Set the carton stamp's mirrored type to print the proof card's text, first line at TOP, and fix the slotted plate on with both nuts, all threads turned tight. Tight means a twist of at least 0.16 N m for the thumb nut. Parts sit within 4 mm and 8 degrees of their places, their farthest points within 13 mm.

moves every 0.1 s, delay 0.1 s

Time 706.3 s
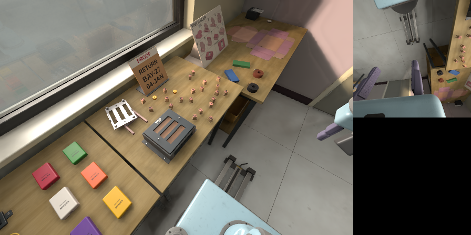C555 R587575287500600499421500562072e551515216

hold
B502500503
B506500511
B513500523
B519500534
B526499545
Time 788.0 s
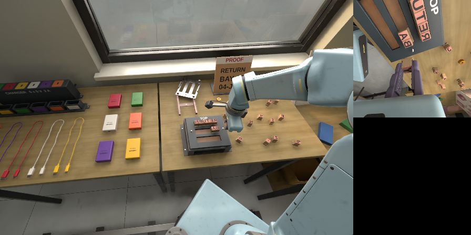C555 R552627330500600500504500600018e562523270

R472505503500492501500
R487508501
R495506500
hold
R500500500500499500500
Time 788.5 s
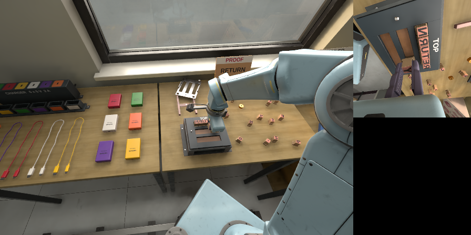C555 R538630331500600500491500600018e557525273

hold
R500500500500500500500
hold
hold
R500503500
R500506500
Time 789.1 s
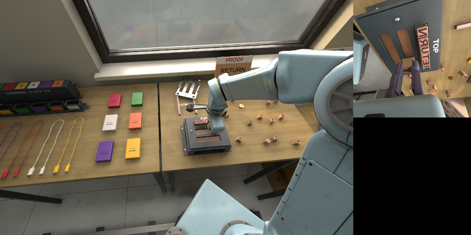C555 R538630331500600500490500600018e557525273

R500509500
R500511500
R500512500
R500511500
R500508500
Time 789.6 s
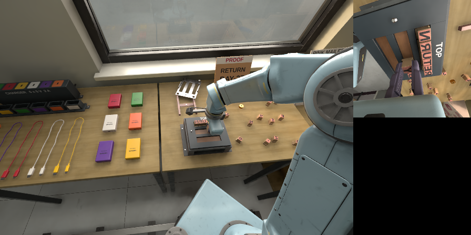C555 R538635331500600500490500600018e557527277

R500506500
R502505500500500499500
R503503500e504502502
R501502500e505501502
R500502500e501501501
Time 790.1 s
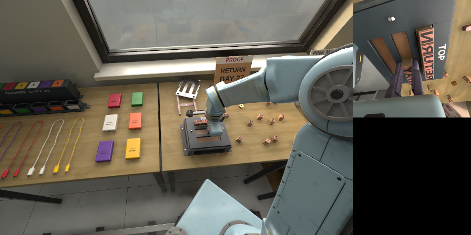C555 R539638331501600500490500600018e557528279

hold
hold
hold
R500500500500500500510
R500500500500500500507
hold
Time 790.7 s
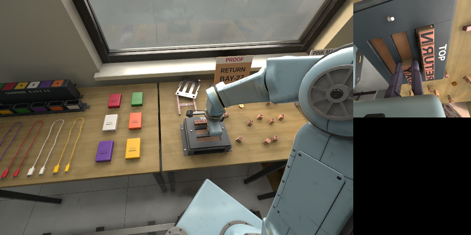C555 R539638331500600500490500600027e557528279

hold
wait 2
R500499500
R500497501
R500492501
R501487500
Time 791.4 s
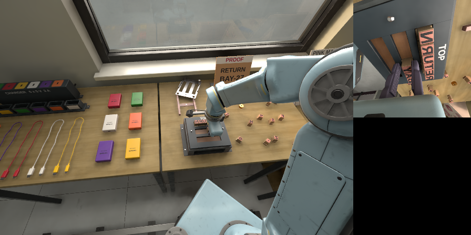C555 R539637331500600500490500600025e557528278

R507483499500502500500
R516482499500506500500
R531488498500511500500
R544496495500515500500
R556500494500519500500
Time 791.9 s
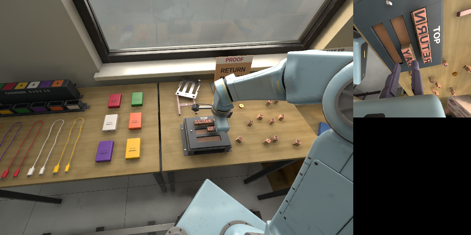C555 R546630331501600500499500600025e560525273

R561500493500521500500
R563500493500522500500
R563500493500522500500
R564500493500522500500
R563501494500521500500
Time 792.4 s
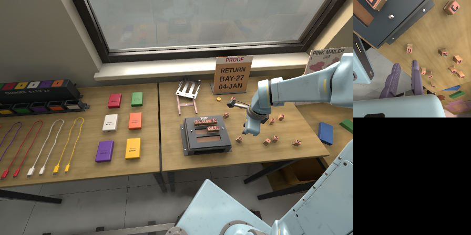C555 R578630327500600500538500593025e570523269

R560505494500520500500
R552512494500518499500
R538523495500513499500
R522531497500508500500
R510527499500504500500
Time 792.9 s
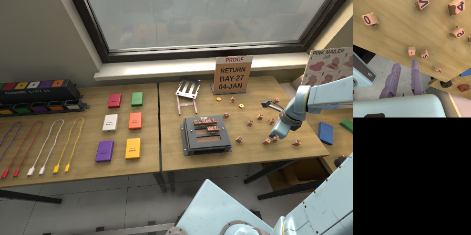C555 R607635324500600500566500575025e581528273

R503518500
R500509500
hold
hold
hold
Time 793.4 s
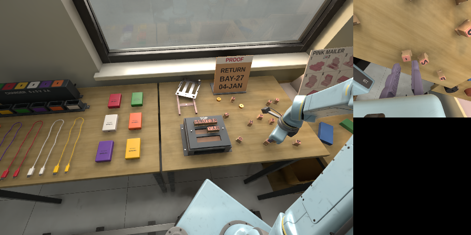C555 R610644324500600500569500572025e585531278

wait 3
R499506500
R498513499500501500500
R499516499
R500516500
R500513500e507506506
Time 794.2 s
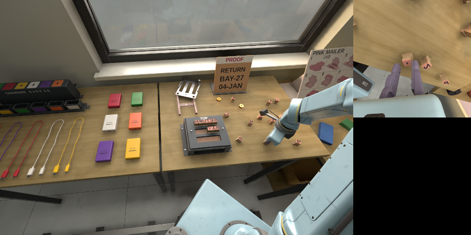C555 R609649324500600500570500572025e586533280

R500510500500500500491
R499505499
R498502499
R499501499500500500494
hold
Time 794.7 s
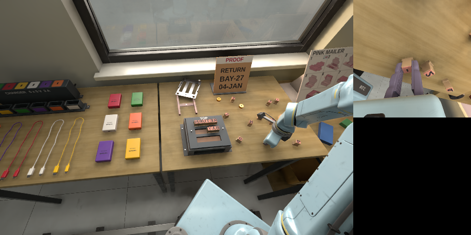C555 R609653324500600500570500572018e588535283

hold
R500494500
R499485500
R496471500500499500500
R491460501500497500500
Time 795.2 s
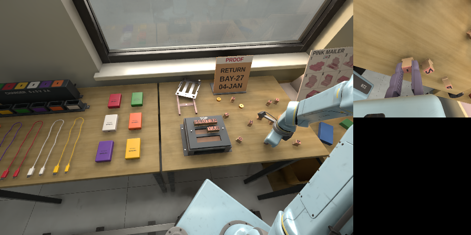C555 R608649324500600500570500572018e585532279

R478454502500492500500
R464457504500488500500
R451469506500484500500
R443483506500481500500
R437493507500479500500
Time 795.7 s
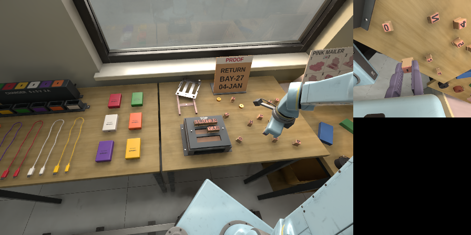C555 R594629325500600500556500583018e574524268

R435498507500479500500
R437501507500479500500
R436500507500479501500
R438500506500479501500
R440500506500480500500
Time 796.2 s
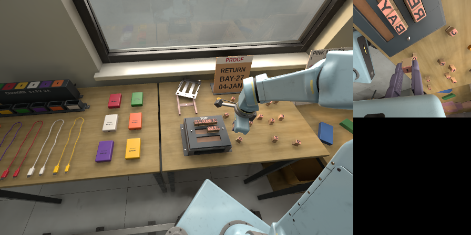C555 R560627328500600500520500598018e563522268

R448501505500483500500e488504511
R459501504499487500500
R476504503500492500500
R487508501500496500500
hold
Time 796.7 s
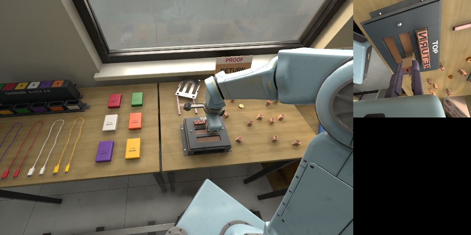C555 R535628331501600500492500600018e556525273

R500502500500499501500
hold
R500500500500500500500
hold
R500500500
